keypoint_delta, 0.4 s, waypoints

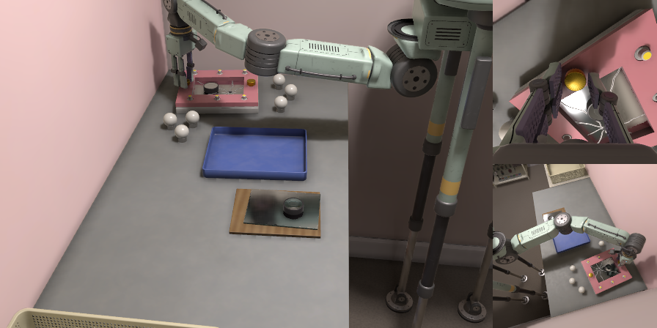R -198 795 1611, 0 100 0, 57 0 82, 33. Base. Camera 860, -1 57 82, 100 2 0

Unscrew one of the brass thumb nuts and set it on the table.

R500500500477501540522501461 B500500500
